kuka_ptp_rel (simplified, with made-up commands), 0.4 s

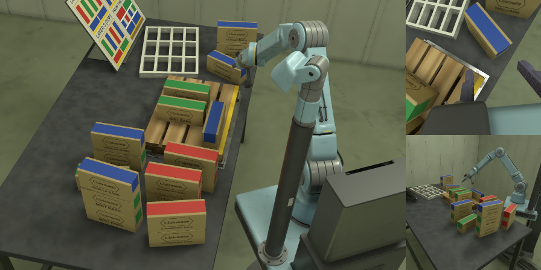R joints 11 39 15 101 15 -3 -27, 712 17 885, 68 12 -72, 18 -98 1, 72. Torso joints 438. Base. Camera -735 663 2072, 66 -24 -71, -31 -95 3

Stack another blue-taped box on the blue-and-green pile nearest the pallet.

PTP_REL {A1 18.36, A2 12.62, A3 19.42, A4 -8.47, A5 -16.36, A6 9.44, A7 -14.85}
